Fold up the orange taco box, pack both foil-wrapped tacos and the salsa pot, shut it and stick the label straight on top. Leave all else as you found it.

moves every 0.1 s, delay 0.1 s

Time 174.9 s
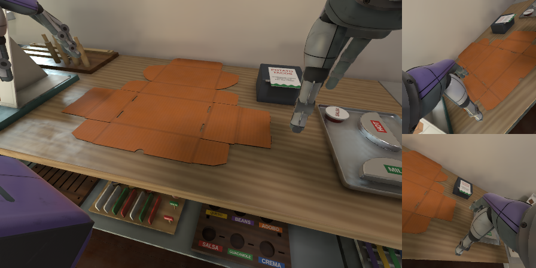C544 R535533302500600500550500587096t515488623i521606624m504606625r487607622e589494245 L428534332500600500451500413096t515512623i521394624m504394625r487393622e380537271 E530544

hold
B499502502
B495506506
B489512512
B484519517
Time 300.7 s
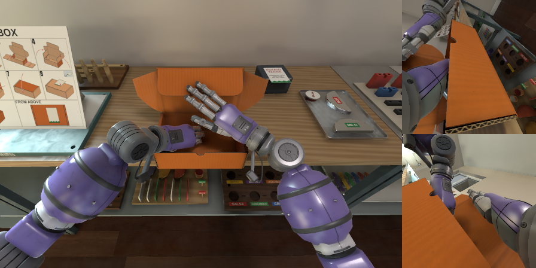C548 R505590347448545573440420507029t555604574i527643597m504653602r483646597e570602245 L485612342491580560403506478076t508498623i517407625m504407625r488406622e418592257 E500548

R501513523m500500499r500495506
R500508515r500494507
R499505506
R499497489r499494507
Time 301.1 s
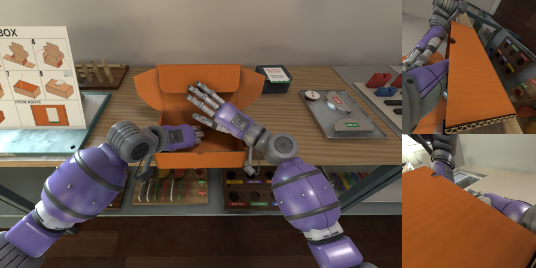C548 R505594353449546572439421508029t555604574i527643597m504653602r483647595e567602250 L485612342491579560403506478076t508498623i517407625m504407625r488406622e418592257 E500548

R499488472498501501500r499493507
R500482462495501500500
R501479459491500500500
R502478458489500500500e521497476
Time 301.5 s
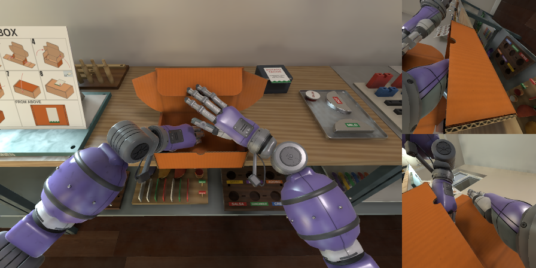C548 R505588341449550570439421511029t555604574i527643597m504653602r482642601e573602243 L485612342491579560403506478076t508498623i517406625m504407625r488406622e418592257 E500548

R506478456488500501500r500499501e512500473
R520479463486500501500r501500500e515497477
R535481473484500500500r501503497
R545482481483499500500r501504496
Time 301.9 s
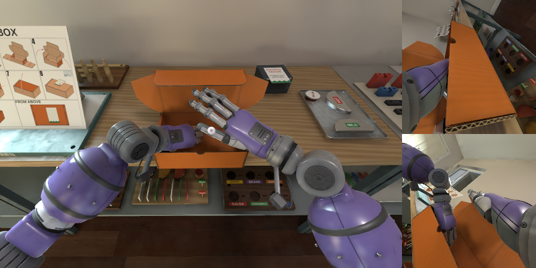C548 R511579323449561560440424526029t555604574i527643597m504653602r482640602e581601233 L485612342491579560403506478076t508498623i517406625m504407625r488406622e418592257 E500548

R548484486483499500500r500504496
R549484488484500500500e537475494
R545485489485500500500
R529490493490500500500
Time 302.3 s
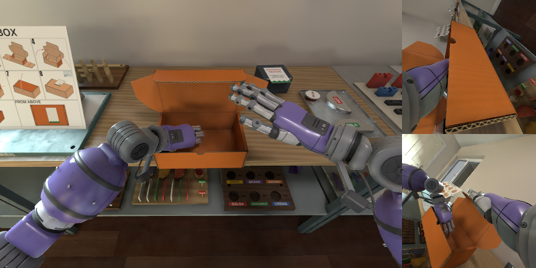C548 R531573316449574544439433542029t555604574i527643597m504653602r482645597e596592229 L485612342491580560403506478076t508498623i517407625m504407625r488406622e418592257 E500548

hold
hold
hold
hold
Rt511492505i499495506m500498503
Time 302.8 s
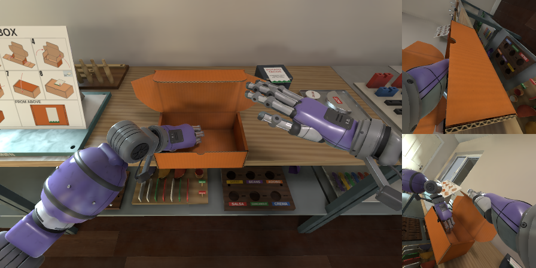C548 R536571315449576540439436546029t555604574i527643597m504653602r482645597e601588228 L485612342491579560403506478076t508498623i517407625m504407625r488406622e418592257 E500548

Rt523467521i498488513m500487512r501494506
Rt514437539i496473522m500476518r503484514
Rt480414545i496473519m500462519r504476518
Rt442413530i497480512m500466512r504472517
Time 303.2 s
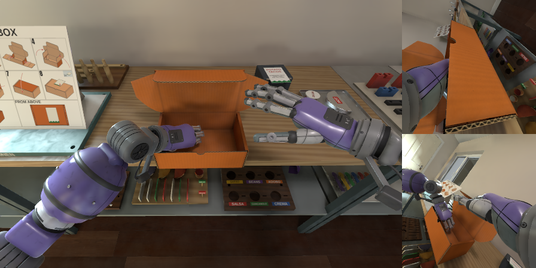C548 R536571315449576540439436546053t576562602i524625614m504635617r484634607e601588228 L485612342491579560403506478076t508498623i517407625m504407625r488406622e418592257 E500548

Rt450444513i498486507r502480510
Rt466470499r501486506
hold
Rt493495498
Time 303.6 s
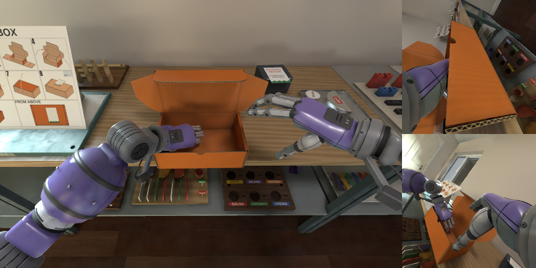C548 R536571315449576540439435546096t520491624i521606624m505607625r487609621e601588228 L485612342491580560403506478076t508498623i517407625m504407625r488406622e418592257 E500548

R502501503499500501500t496503500i500493501m499496500r500496500
R508502510496502502500t498509501i500488501m499491500r500491500
R516503518492505503500t499514501i500485501m500488500r500489500
R519503522490507503500t500514500i500487500m500487500r500489500
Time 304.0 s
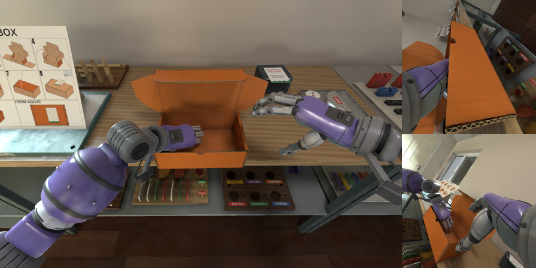C548 R538572317449577538441436550089t515495624i521596625m504601625r487601622e602587229 L485612342491579560403506478076t508498623i517407625m504407625r488406622e418592257 E500548

R520503523490507503500t500512500i500488500m500488500r500489500
R520504524490507503500t500512500i500488500m500488500r500489500
R520504524490507504500t500513500i500489500m500488500r500489500
R520504524491507504500t500506500i500495500m500488500r500489500
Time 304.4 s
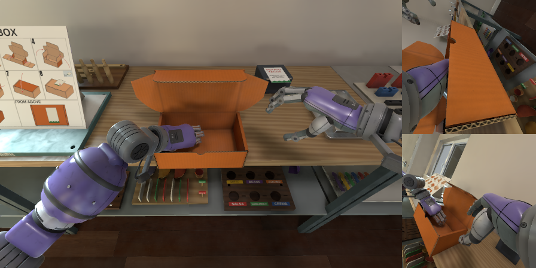C548 R546573326448580531450442564057t515511624i521580625m504585625r487587622e604584235 L485612342491579560403506478076t508498623i517407625m504407625r488406622e418592257 E500548

R520503524491507503500t500503500i500497500m500495500r500495500
R520503524490507503500t500502500m500496500r500495500
R521504525490507503500t500499500i500499500m500501500r500496500
R519504526491507503500t500503500i500497500m500498500
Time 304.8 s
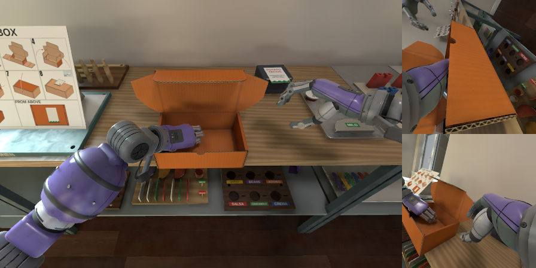C548 R554574336447581525460450577045t515516624i521576625m504577625r487578622e605581241 L485612342491579560403506478076t508498623i517407625m504407625r488406622e418592257 E500548

R516505527492507502500t500501500i500499500
R508507534494505501500t500503500i500499500m500499500
R498509540497504499500t500507499i500497499m500498499
R486510538499502498500t500501500i500501500m500499500
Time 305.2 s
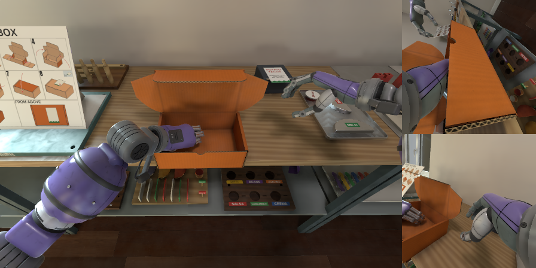C548 R559577348446582521468457584042t515518624i521574625m504576625r487576622e604579250 L485612342491579560403506478076t508498623i517407625m504407625r488406622e418592257 E500548

R477510529500501498500
R471509516500501499500m500501501
R470508504
R479506492501500501500
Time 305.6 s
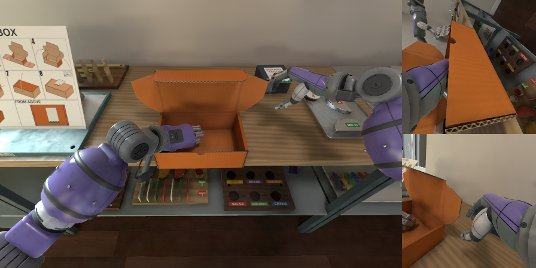C548 R550581358448583521468459585041t515519624i521575625m504575625r487576622e597579261 L485612342491580560403506478076t508498623i517407625m504407625r488406622e418592257 E500548

R490506484502499503500
R496504480505499505500
R494504477508498506500
R486504475515499507500
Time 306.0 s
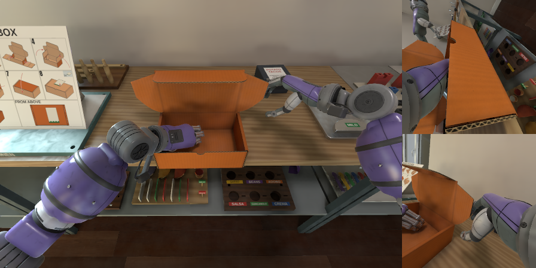C548 R545582351444579525470453583042t515519624i521576625m504575626r487576622e597583255 L485612342491580560403506478076t508498623i517407625m504407625r488406622e418592257 E500548

R479504476521500507500e482529459
R473502479520502505500e475529464
R469499485516503503500i501498500
R465496494510502502500
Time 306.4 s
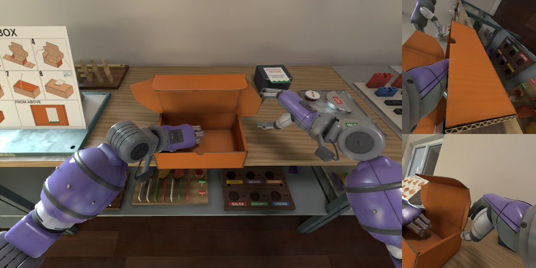C548 R536583342439565545476431568042t515519624i520575625m504575626r487576622e591594240 L485612342492580560403506478076t508498623i517407625m504407625r488406622e417592257 E500548

R464496503505501501500i502500500
R464496507502500501500
R464497508501499501500
R466497510501498500500i501502501
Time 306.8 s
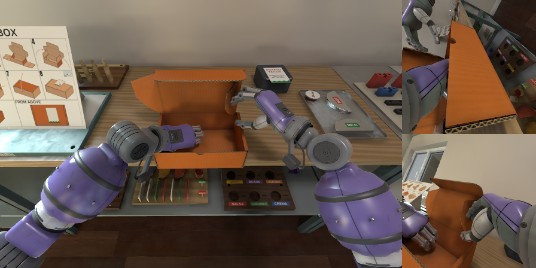C548 R522581343438560551478425563041t515519624i521573625m504575626r487576622e581600240 L485612342492580560403506478076t508498623i517407625m504407625r488406622e418592257 E500548

R470498512501498500500i500502500
R477500515
R483501517i499500500r500501500
R491501513r500502500
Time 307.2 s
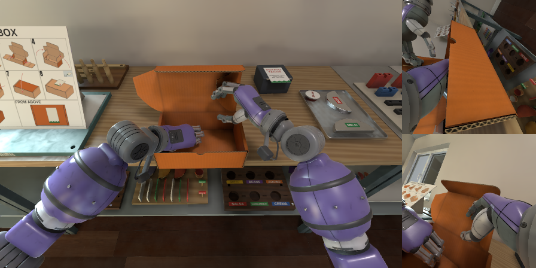C548 R511580348437560550477425562042t515519624i522575625m504575626r488574622e572601246 L485612342491579560403506478076t508498623i517407625m504407625r488406622e418592257 E500548

R497501506r500503500
hold
Rr500504500
hold
Rr500504501
hold
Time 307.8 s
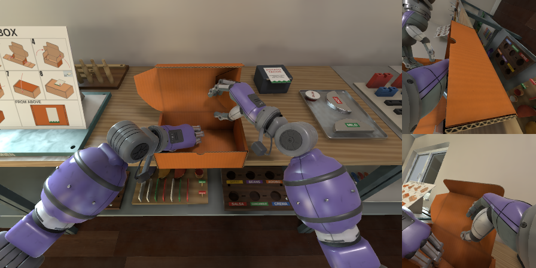C548 R510580350437560550477425562042t515519624i521575626m504575626r488575621e570601249 L485612342491579560403506478076t508498623i517407625m504407625r488406622e418592257 E500548

R500500499
R501500484499499499500r499503501
R503499468498499498500e504506475
R504498459498499497500e504507468
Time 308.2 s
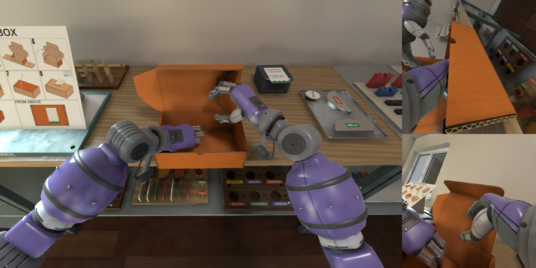C548 R510580345438561549476425562042t515519624i521575626m504575626r487577622e571602247 L485612342491580560403506478076t508498623i517407625m504407625r488406622e418592257 E500548

R506498458497498497500r500501500 L499509500
R517498465494494497500 L499499505496499501500t507502501i504500501m500499500r500499500
R530497473491489497500r500498499 L500486508493497501500t507496501i504504501m500503500r500503500
R543497481488485497500e558470501 L500470499488495501500t505490501i502510501m500509500r500508500
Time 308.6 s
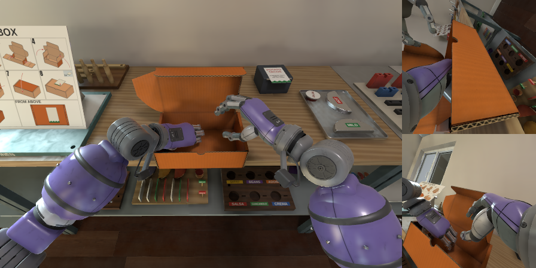C548 R515579329438566542470430565042t515519624i521575626m504575626r487578622e577602235 L485611343490581557403505477077t512499624i520406625m504407625r488406622e418592258 E500548

R550496485485483497500e556464506 L498457484484493502500t502488500i500511500m500512500r500512500
R551495488484482495500e547463512 L495455473482492503500t501489500i500510500m500512500r500512500
R544495490484483492500 L491455471481490502500t500491500i500510500m500507500r500511500
R510500494486490485500 L479463475482485495500t500497500i500504500m500505500r500505500e500490512
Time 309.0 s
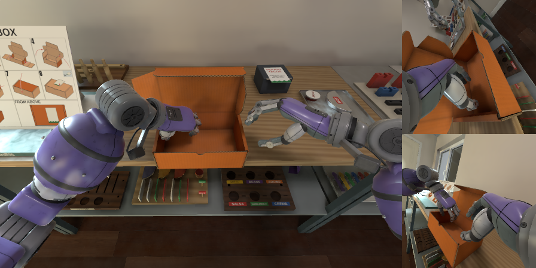C548 R532578322436575516453444568042t515519624i521575626m504575626r487576621e598589237 L484597336485590540405498468054t515487624i521418626m504419625r488417622e420586268 E500548

R474506499490498477500 L466471481484480488500t500498500i500504500m500504500r500504500e489498495
R451509502495503472500 L455479486487476482500m500501500e481504480
R445509505498505472500e472495558 L451482492490475479500t500495499i500505499m500502499
R446511511501505476500 L452486502493477477500t500499500i500502500m500501500
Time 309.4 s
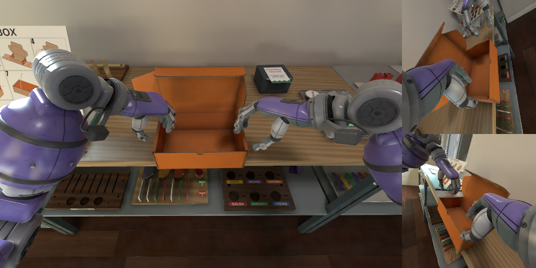C548 R525581320465594500435475572042t515519624i521575626m504575626r487576621e603579252 L470583326495599514419505441044t515483624i521424626m504424625r488424622e417584267 E500548

R450514517503503479500 L453487512495479475500i501500500
R461520526504499484500 L453489523498481473500i500498500
R474527532505495490500 L454489531502482472500i500499500e503511487
R488538528502494493500 L456490534503483472500e510511494
